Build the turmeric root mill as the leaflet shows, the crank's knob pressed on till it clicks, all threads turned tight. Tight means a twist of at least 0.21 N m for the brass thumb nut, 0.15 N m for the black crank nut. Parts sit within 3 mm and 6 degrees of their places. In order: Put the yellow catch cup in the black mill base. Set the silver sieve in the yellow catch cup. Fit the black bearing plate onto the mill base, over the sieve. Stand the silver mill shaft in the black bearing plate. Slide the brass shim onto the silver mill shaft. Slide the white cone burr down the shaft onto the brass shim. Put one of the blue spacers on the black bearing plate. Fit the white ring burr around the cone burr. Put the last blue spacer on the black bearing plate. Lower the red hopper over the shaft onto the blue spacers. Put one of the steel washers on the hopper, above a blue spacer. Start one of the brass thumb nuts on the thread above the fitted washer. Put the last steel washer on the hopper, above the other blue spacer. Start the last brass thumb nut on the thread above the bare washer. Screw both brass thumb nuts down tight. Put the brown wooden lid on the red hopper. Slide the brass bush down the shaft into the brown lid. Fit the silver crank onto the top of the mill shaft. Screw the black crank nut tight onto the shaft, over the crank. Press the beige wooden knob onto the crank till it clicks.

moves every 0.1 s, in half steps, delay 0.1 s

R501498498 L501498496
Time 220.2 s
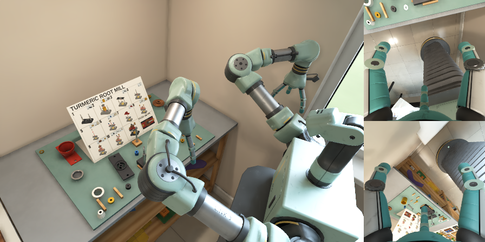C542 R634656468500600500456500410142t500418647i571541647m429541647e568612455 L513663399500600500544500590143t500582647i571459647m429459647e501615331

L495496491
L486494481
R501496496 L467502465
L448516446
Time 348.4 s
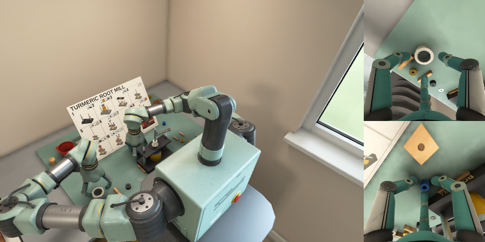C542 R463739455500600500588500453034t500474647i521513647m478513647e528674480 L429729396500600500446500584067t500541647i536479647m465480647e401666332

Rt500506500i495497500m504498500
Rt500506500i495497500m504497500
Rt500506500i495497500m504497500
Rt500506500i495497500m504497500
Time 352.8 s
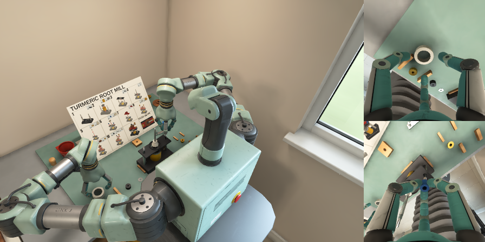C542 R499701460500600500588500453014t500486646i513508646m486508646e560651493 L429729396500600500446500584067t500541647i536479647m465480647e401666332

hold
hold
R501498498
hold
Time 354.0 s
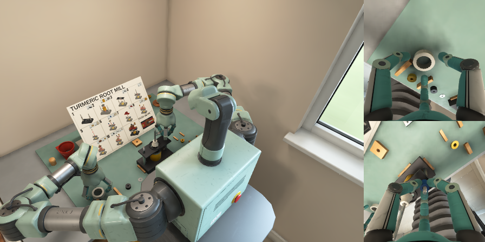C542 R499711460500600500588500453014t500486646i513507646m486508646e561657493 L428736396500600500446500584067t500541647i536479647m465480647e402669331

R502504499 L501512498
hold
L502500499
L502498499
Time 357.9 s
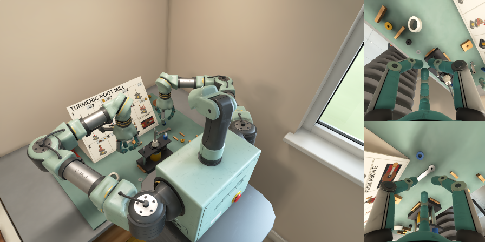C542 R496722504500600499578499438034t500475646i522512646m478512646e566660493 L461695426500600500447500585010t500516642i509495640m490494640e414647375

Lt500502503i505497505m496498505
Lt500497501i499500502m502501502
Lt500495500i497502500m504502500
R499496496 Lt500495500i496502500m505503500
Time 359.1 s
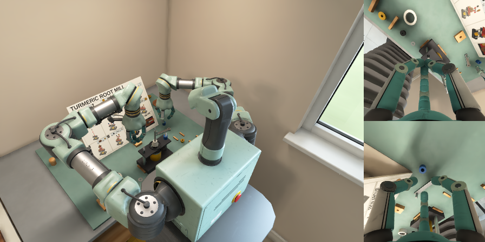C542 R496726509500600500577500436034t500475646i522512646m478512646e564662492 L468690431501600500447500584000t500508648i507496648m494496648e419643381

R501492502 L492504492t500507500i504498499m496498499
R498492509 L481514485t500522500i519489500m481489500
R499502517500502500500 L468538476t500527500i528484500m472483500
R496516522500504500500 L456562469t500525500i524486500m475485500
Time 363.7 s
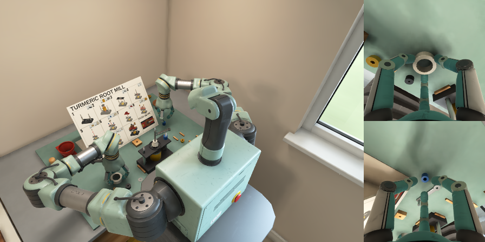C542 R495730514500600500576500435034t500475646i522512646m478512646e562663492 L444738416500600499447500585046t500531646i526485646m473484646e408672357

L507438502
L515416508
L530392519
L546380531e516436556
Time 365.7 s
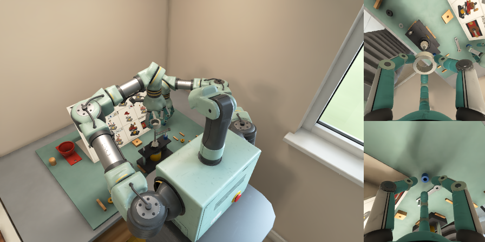C542 R495730514500600500576500435034t500475646i522512646m478512646e562663492 L487678448501600500447501585046t500531646i526485646m473484646e439632398

hold
R501510498 L501506496502500501500
R501524498 L498514494m515510494
R501538498 L496522493
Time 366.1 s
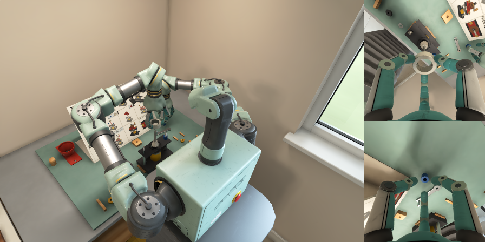C542 R495731515500600500576500435034t500475646i522512646m478512646e562663492 L487679448500600500447500585046t500531646i526485646m473484646e438633398

R501540498498500501500 L496522495
R501532496 L499526496
R501522496 L501534498
L501544498
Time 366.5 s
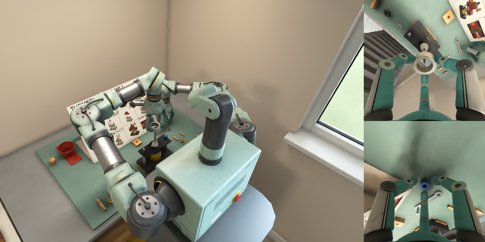C542 R495738515500600499576499435034t500475646i522512646m478512646e561667491 L487684447500600501447499585046t500531646i526485646m472485646e437636398

L501554496
L499558496
L499560496
L499560496
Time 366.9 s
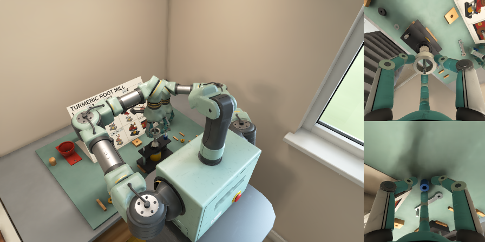C542 R495739515500600499576500435034t500475646i522512646m478512646e561668491 L487694447500600501447499585046t500531646i526485646m472485646e436642399

L499562498
L499558498
Re494500500 L501552498e502546501
L501540496
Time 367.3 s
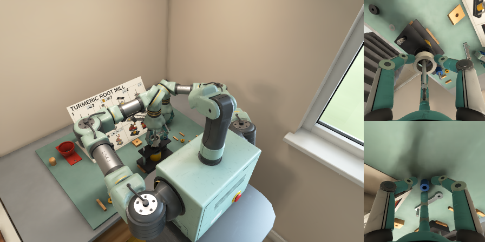C542 R495739514500600499576500435034t500475646i522512646m478512646e561668491 L487705448500600501447499585046t500531646i526485646m472485646e436650399

L501528496
L499512496
hold
hold
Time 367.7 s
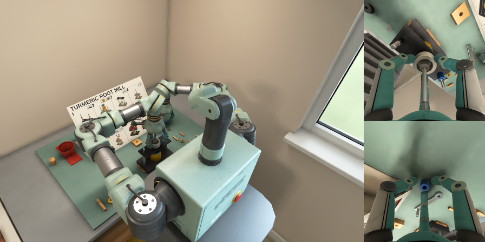C542 R495739514500600499576500435034t500475646i522512646m478512646e561668491 L487710447500600501447499585046t500531646i526485646m472485646e436655399

hold
R499498498t500503500i496498500m503498500 L501500498t500490497i489506496m512507496
Rt500504500m504498500 Lt500497499i496502499m504503499
Rt500504500i496498500 Lt500501500i501500500m499500500
Rt500504500i496498500m504498500 Lt500502500i502499500m498499500
Rt500504500i496498500m504498500 Lt500503500i503499500m498498500
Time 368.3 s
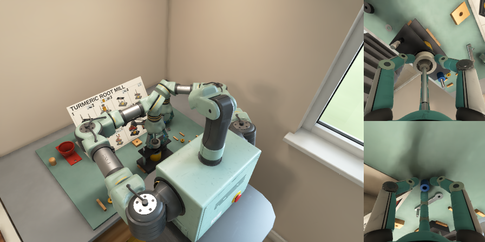C542 R495739515500600499576500435027t500479646i519511646m481511646e561668491 L487710447500600501447499585049t500532646i527485646m471484647e436655399

Rt500504500i496498500m504498500 Lt500504500i503498500m497498500
Rt500504500i496498500m504498500 Lt500507500i507496500m495497500
Rt500504500i496498500m504498500 Lm495497500
Rt500501500i499500500m501500500
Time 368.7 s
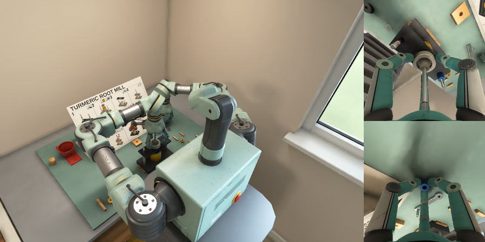C542 R495739515500600499576500435018t500483646i515508647m485509647e561668491 L487710447500600501447499585058t500537646i531482646m468482647e436655399

Rt500503498i494497497m505497497
Rt500507496i489493494m511494494 Li501499500
Rt500510495i486492492m514492492
R501494496 L499496496
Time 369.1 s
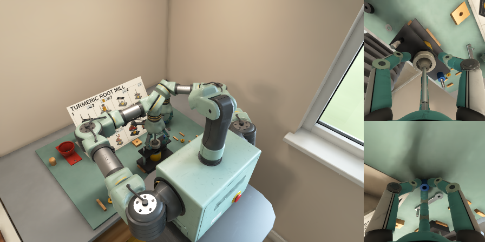C542 R495739515500600499576500435015t500485646i514508647m486508646e561668491 L487710447500600501447499585066t500541646i535480646m464480647e436655399

R501484496 L499484496
R500470494 L496468493
R501450487502500499500 L481450485
R500436477 L461440472
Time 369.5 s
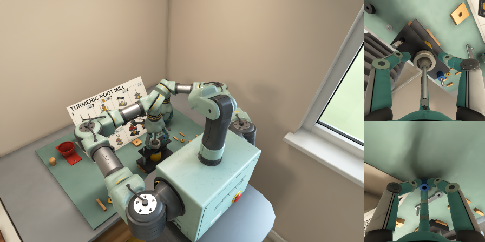C542 R495737514500600499576500435014t500485646i513507646m487507646e561667492 L487708447500600501447499585066t500541646i535480646m464480647e436654399

R500428469 L430448451
R498432463 L404464433
R497446468 L385486424498500501500
R497462474 L380502419e413502398
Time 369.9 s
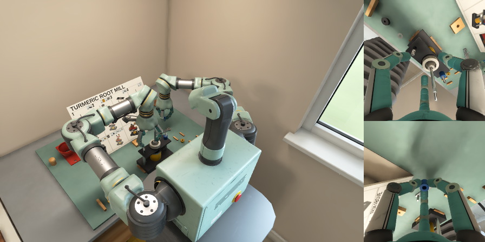C542 R495726510500600500576500435014t500485646i513507646m487507646e563661493 L477699441500600501447499585066t500541646i535480646m464480647e427648391

R500478485 L380514419e420512394
L382520419e427520389
L384522420
L387522424
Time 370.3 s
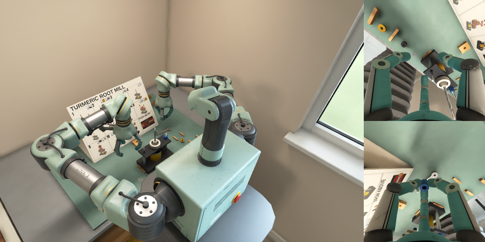C542 R495722507500600500576500435014t500485646i513507646m487507646e564659493 L455701427500600500447500585066t500541646i535480646m464480647e412649372

L400522431
R501498496502500499500 L417516442
L441510458
L461506472
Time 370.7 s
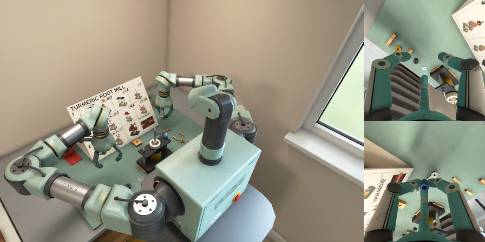C542 R495722507500600500576500435014t500485646i513507646m487507646e564658493 L437705414500600500447500585066t500541646i535480646m464480647e404651352

L479502485
hold
hold
hold
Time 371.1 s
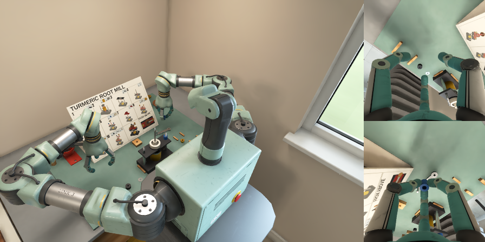C542 R495722507500600501576500435014t500485646i513507646m487507646e564658493 L432706411500600500447500585066t500541646i535480646m464480647e402651347

B500501499
B499506492
B496515480
B493527464
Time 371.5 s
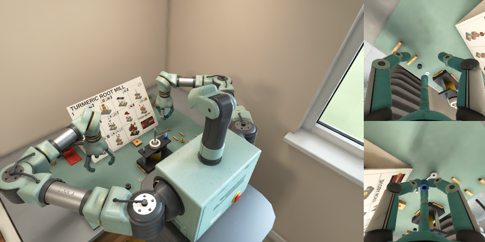C542 R496722507500600500575500434014t500485646i513507646m487507646e565658492 L432706412500600500448500586066t500541646i535480646m464480647e402651347

B492538449
B491547437
Ri488492492 B489554428
B488558423
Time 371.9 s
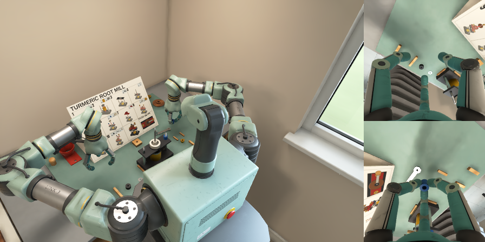C542 R509721498500600501565500424014t500485646i513507646m487507646e574658476 L432706413500600500461500592066t500541646i535480646m464480647e394651353

B489559421
B490558423
B490554428
B491548436
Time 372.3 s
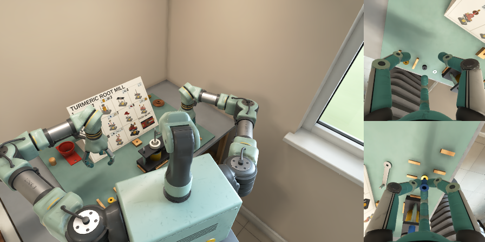C542 R526721481501600501547500411014t500485646i513507646m487507646e584658447 L432706415500600500482500598066t500541646i535480646m464480647e382651365

B492539448
B494529461
B496517477
hold
